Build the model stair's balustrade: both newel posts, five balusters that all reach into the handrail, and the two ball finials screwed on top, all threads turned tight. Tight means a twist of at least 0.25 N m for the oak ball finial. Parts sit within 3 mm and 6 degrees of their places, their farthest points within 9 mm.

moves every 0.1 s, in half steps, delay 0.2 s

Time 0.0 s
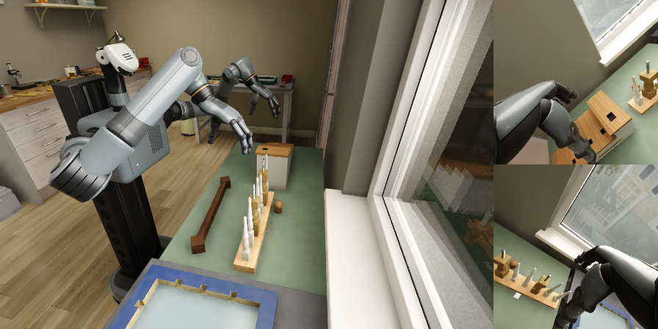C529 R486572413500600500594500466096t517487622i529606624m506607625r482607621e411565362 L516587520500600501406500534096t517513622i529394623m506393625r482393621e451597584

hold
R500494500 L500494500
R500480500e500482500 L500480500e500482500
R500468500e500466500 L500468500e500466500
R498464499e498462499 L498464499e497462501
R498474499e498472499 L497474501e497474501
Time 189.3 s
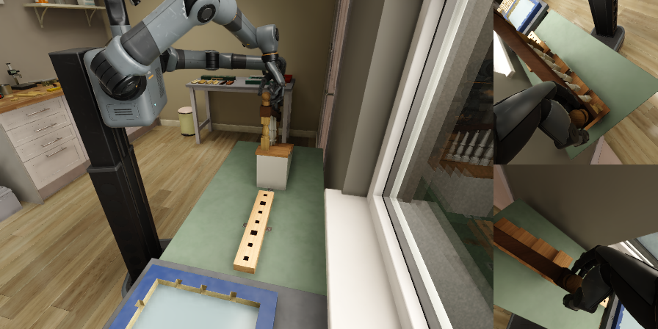C529 R520564507453588497588546490046t517516624i526578624m506578625r487541562e469485438 L540601593512588546508453588048t517485624i527419624m506423624r487458562e453538589

R495500507501386498500r500500503e516524479 L508500501500386500500r500501503
R491500505501386498500e515526480 L507500503498386499500
R490498502500386500500e517528481 L507500505498386499500
R490500502500386500500e515530480 L506498507500384500500
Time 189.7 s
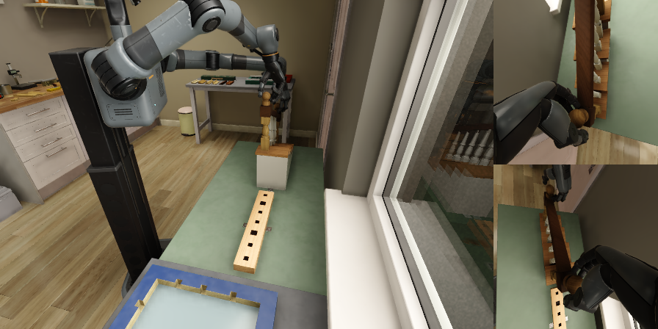C529 R519564507471588462565547559046t517515624i526578624m506578625r487540566e473490434 L541602593474588539439453564045t517484624i526423625m506423624r487460566e453538589

R491500500502386501500e515530485 L506498507500386500500
R490500498500386500500e513530486 L503500508500386500500
R492500494500386500500e512530488 L500500509500386500500
R492500494500386500500e511530490 L499500508501386498500
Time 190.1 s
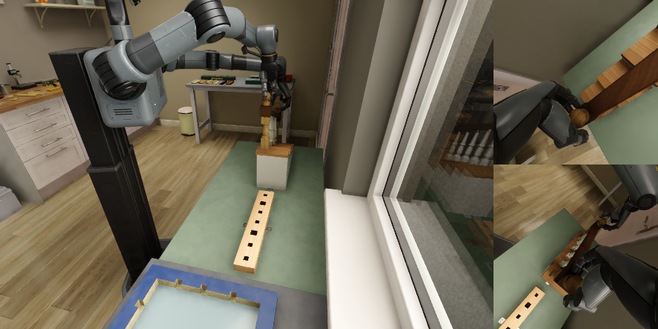C529 R519564507509588454498547588046t517515624i526578624m506578625r487540567e476496430 L541601594453588506412453496045t517484624i526423625m506423624r487460566e453538589

R494498493500386500500e510526491 L497498507501386498500
R495500491500386500500e509526493 L495500507500386500500
R498500490500386500500e509526495 L495500507500386500500
R500500491500386500500e506522496 L493500506500386500500
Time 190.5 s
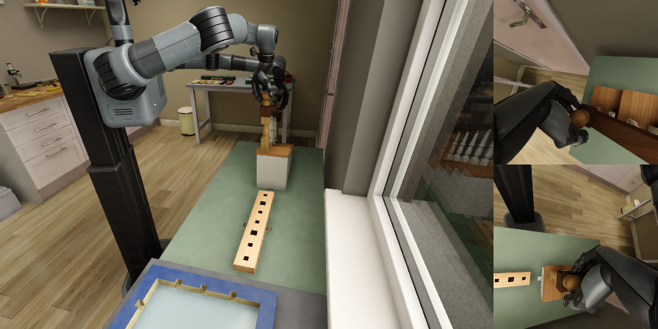C529 R518564507541588476432547557046t517516624i526578624m506578625r487540567e478502428 L541601594465588469444453431045t517484624i526423625m506423624r487460566e453538589

R501500492500386500500e504516500 L492500503500384500500
R501500492501386498500e504512500 L490500502499384502500
R504500491501386498500e504516495 L489500500499386502500
R506500492500390500500e504514500 L490500498500392500500
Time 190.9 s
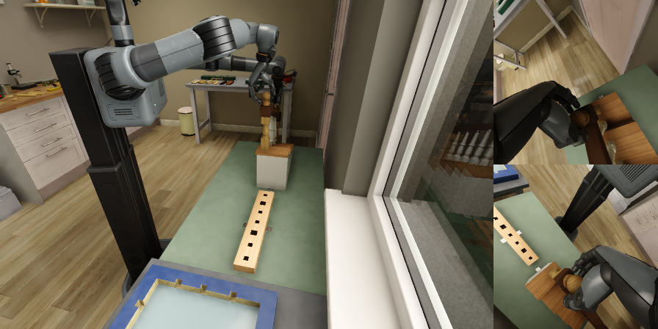C529 R518564506545588515413547486046t517516624i526578624m506578625r487540567e479506427 L540601595501588453516453413045t517484624i526423625m506423624r487460566e453539589

R506502496498410499500e502510501 L493500495500410500500
R505500498498436499500 L496500498500436500500
R502500501500466500500 L498500499500466500500
L498500499
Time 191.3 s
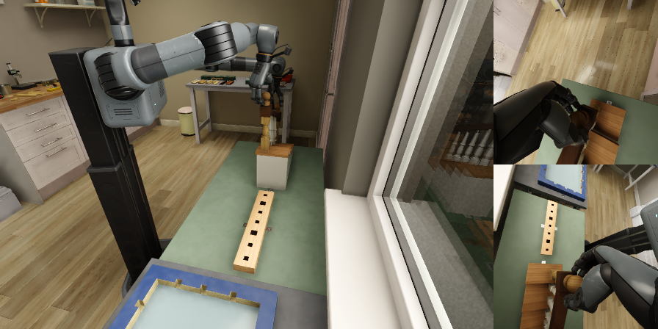C529 R519564506525588539440546435046t517516624i526578624m506578625r487540567e480509427 L540601595530588463566453441045t517484624i526423625m506423624r487460566e452541589

hold
hold
hold
hold
hold
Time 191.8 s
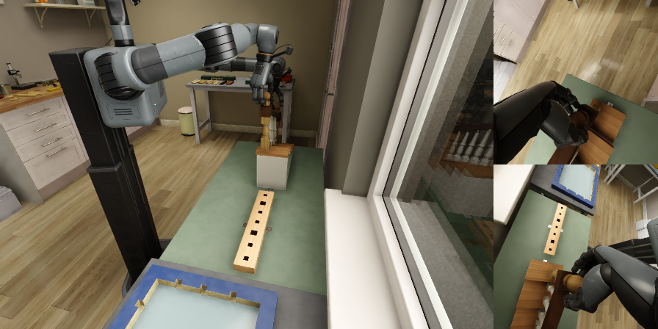C529 R519564506523588541443546432046t517516624i526578624m506578625r487540567e480509427 L540601595531588465569453444045t517484624i526423625m506423624r487460566e452541589

R498498499501502498500t500505500i500496501m500495500 L503500499t500495500i500505500m500505500
R498498499501504498500 L505500498499502502500
Rt500505500i500496500m500495500 Li500505500m500505500
Rt500504500i499494500m500494500 Lt500496500i500505500m500505500
Rt500504500i499494500m500495500 L500500500500502500500t500496500i500505500m500505500
Rt500504500m500494500 Li500505500m500505500
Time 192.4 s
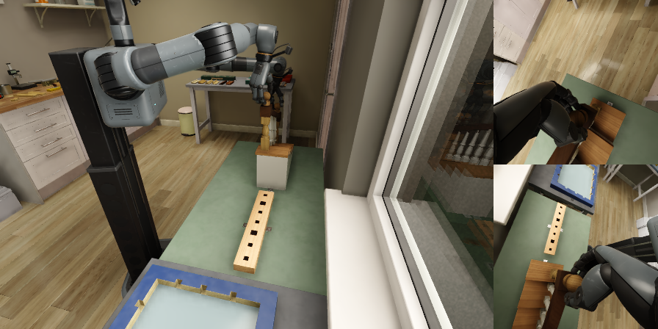C529 R519564506525588541442547434036t517520624i526573625m506572625r487540567e480509427 L541601594530588464569454444035t517479624i526428625m506428624r487460566e453541588

Rt500501500i500499500m500499500 L500500500500502500500t500497499i500501499m500501499
R498500499500504500500t501507498i500497499m500496498r500500499 L500500500500506500500t500490498i500502499m500503498r500500498
R498500499500520500500t501513497i500494498m500494497r500500497 L502500501500522500500t501484496i500505498m500506497r500500497
R497500501500542500500t502517496i499492498m500492497 L504500502498542499500m500507498
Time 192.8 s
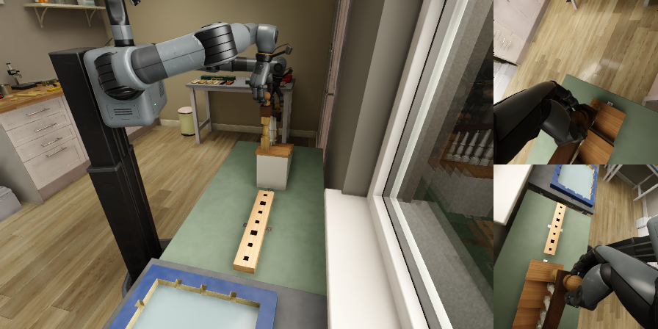C529 R519564506525588540442547434033t516521624i526570625m506570625r487540567e480509427 L540601594530588464568454443032t517479624i526430624m506430625r487460566e454541588

R496500505500574500500r500500497e497488503 L506500502498572499500i499507499m500509498r500500497
R494500508500600500500m500490497r500500497 L508500501501600498500r500500497
R496500509500612500500r500500497e496484505 L510500502501612498500t500486497m500510497
R496500509500614500500t501514497i500496499m500491497r500500497e495482502 L510500498498614499500r500500497
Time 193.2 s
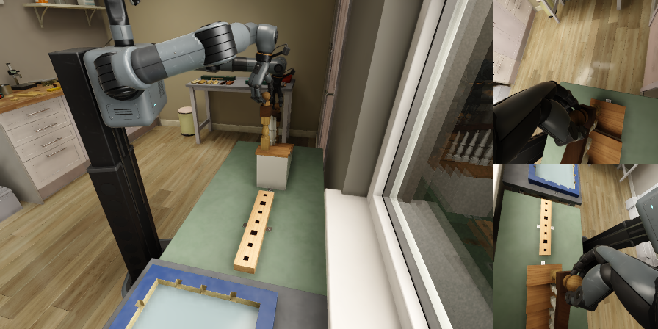C529 R518564506539588526420547463030t516522623i525567624m506570625r487540563e480507427 L541601595512588455539454421030t518476623i525431624m506429625r487460562e454540588

R499500508500614500500t501511498m500493498r500500497e495482502 L509500495498614499500
R500502509502614501500e495482502 L507500494501614498500
R503502508502614501500t502512498r500501498e492478503 L505500493501614498500i500504499r500499498
R506502507500614500500t502513497m500492497r500501498 L505500493498614499500
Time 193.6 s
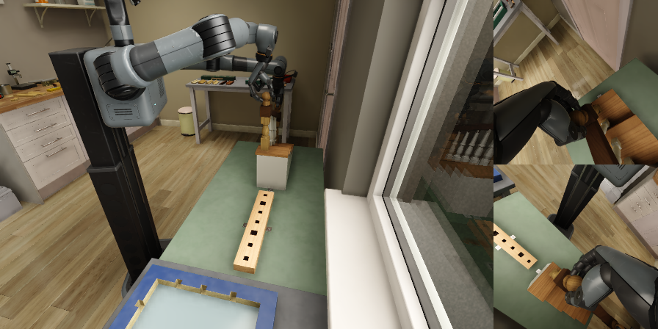C529 R518564507544588483423547544030t516522623i525567624m506570625r487540559e478503428 L541601594470588464457454422029t517477623i525432624m506430625r487460559e454539588

R507502505500614500500t502515497i500496499m500491497 L503500493497614501500e500494500
R508502506500614500500t502517497i500495499r500501499 L501502492499614502500r500499499e500490500
R509502504498614499500 L500502491500614500500
R508502501498614499500r500501499e486470511 L498500490500614500500
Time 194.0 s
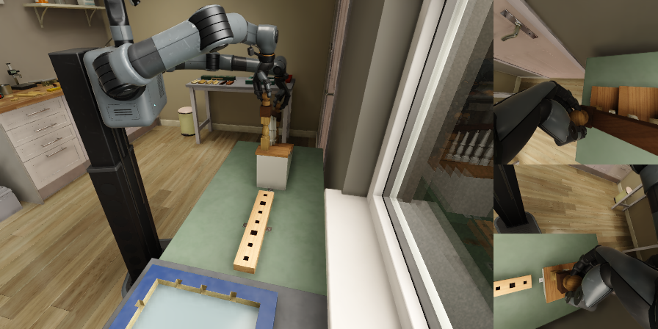C529 R518564507521588458473547584030t516522623i525567624m506570625r487541557e477498430 L541601594453588493416453472029t517476623i525432624m506430625r487459558e454538589

R509502500500614500500t502516496m500490497e484466511 L495502491499614502500
R510502498500614500500e484468513 L493502495499614502500
R509504495499614502500e484472517 L492502494500614500500
R508504492499614502500e484472517 L491502496502614501500
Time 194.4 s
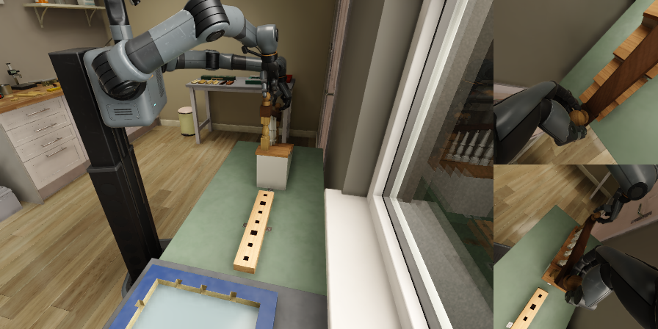C529 R519564507483588456546546576030t516523624i525567624m506570625r486543556e474491432 L541601593464588530423454544029t517476623i525432624m506430625r487458557e453538589

R506504492497614501500e483474519 L489502500502614501500
R504504491497614501500e483476519 L490502502502614501500
R500504489498616504500e484478521 L491502505502614501500
R498504490498614504500e484480521 L493502506502614501500
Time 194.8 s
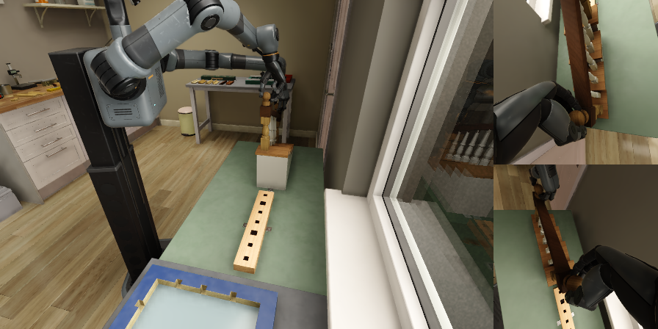C529 R520564507455589489589546507030t516523624i525567624m506570625r486543556e470486436 L540601593505588547491454588029t517476623i525432624m506430625r487458557e452538590

R498504490498614504500e484482521 L495502507504616502500
R495504491498614504500e484482521 L494502508504616502500
R492504492498614504500e485484524 L496502509502614501500
R492504494498610504500e486488522 L500502511503610499500
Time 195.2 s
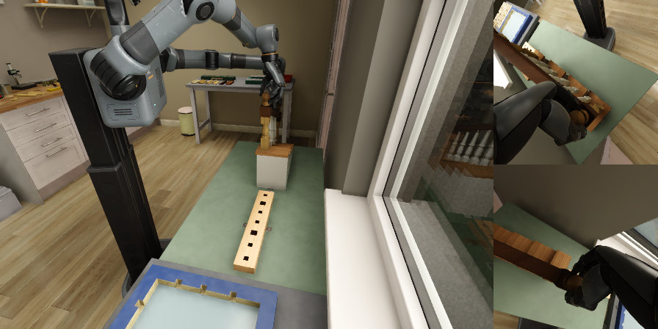C529 R520564506459588524569547445030t517522624i525567624m506570625r486543556e466481440 L540602593535588531554454570029t517477623i525432624m506430625r487458557e453538589

R491504496499590502500e488492517 L500502509503590499500
R494504499499564502500e493496512 L502500505503564499500
R496504500501534503500 L503500503503534499500
hold
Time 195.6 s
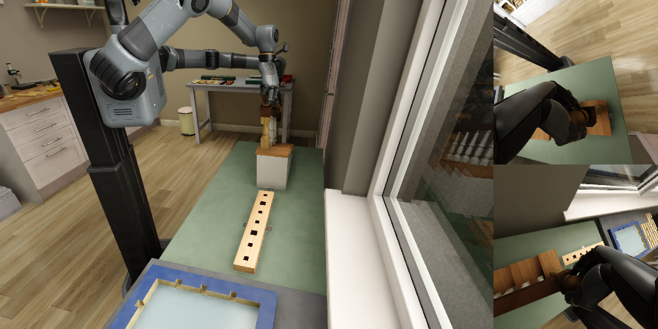C529 R519564506486588544516546413030t517522624i525567624m506570625r486543556e463478444 L539602594546589500587454517029t517477623i525432624m506430625r487458557e453537589

hold
hold
hold
R498504504501496503500t501512497i500497499m500493497 L503502499501498498500t500489498i500503500m500507498r500499500
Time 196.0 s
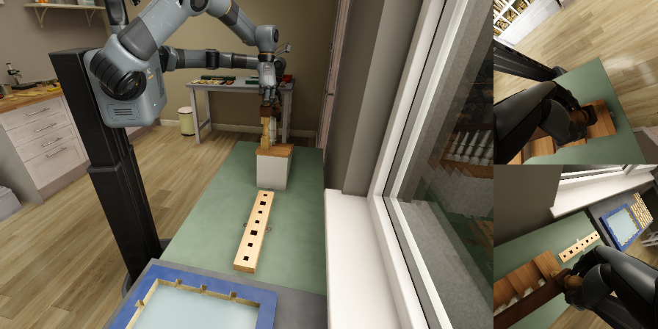C529 R519564505490588546507546412030t517522624i525567624m506570625r486543556e463478444 L539602594546589496589454509029t517477623i525432624m506430625r487458557e453537589

R498504504501492503500t500504499i500499500m500497499 L503502499501492498500t500496499i500501500m500502499r500499500
R501504503502476501500t500499500i500501500m500501500 L503502497499478497500t500501500i500499500m500499500r500501500
R503504503502456501500t500499500m500502500 L502502496499458497500t500501500i500498500m500499500r500501500
R502504505502424501500t500499500i500502500m500503500e510508487 L502502494501426498500t500502500i500497500m500498500
R503502508502398501500t500498500i500503500m500503500 L503500493500400500500t500502500i500497500m500497500
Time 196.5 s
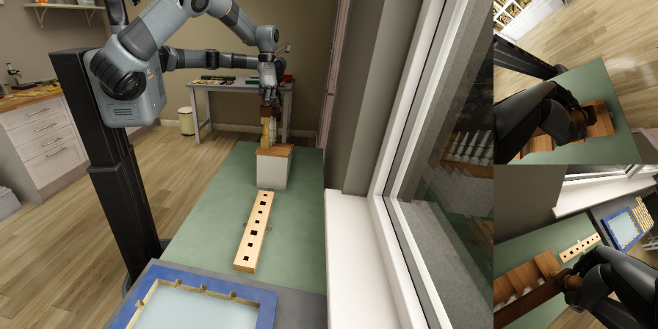C529 R520564506484588544517546413032t517520624i525568624m506570625r486543556e465480443 L540602594547588501587454519031t517478623i525432624m506429625r487458557e453537589

R505500509503388499500t500495500i501507500m500506500r500499502e516516479 L504500491500388500500t500506500i501493500m500494500r500500502
R505500509503386499500t500495500i501508500m500506500r500499505e516518479 L506500492500386500500t500505500i501492500m500494500r500501505
R500498509501384498500t500497500m500504500r500500506e516518479 L508500492500386500500i501493501m500497500r500502506
R498498510501386498500t500500499i500502500r500499505e518520479 L508500497498386499500i500498501r500501506
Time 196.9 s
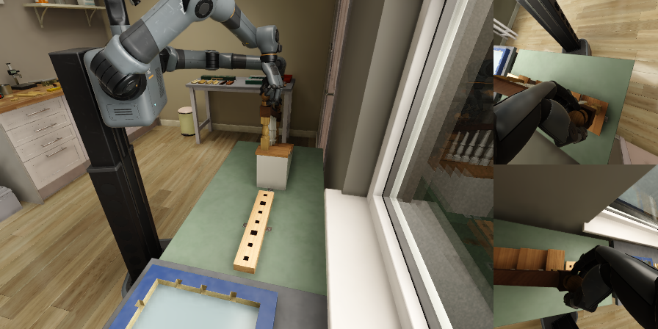C529 R520564506458588522571547447041t517517624i526574624m506575625r487542557e468483439 L540602594534588533551453572040t517482624i526426624m506424625r487458558e453538589

R496500509500386500500t500501500r500499505e517522481 L507500499498386499500r500500505
R497500507500386500500r500499504e517524481 L506500501500386500500
R495500507503386499500e517526481 L508500501500386500500r500500502
R493500506503386499500e517528481 L508500501500386500500
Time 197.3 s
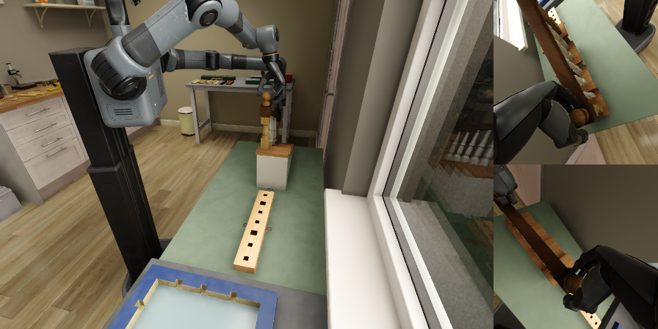C529 R519564507456588482586547518046t517516623i526577624m506578625r487541564e471488435 L541602593498588547480453586045t517484623i526422625m506422625r487460565e453538589

R490498502500386500500r500500501e516528483 L507500503500386500500
R491498500500386500500e515528485 L507498505500386500500
R491500500500386500500e514530487 L506498507499386497500
R490500498500386500500e514532489 L503500508501386498500
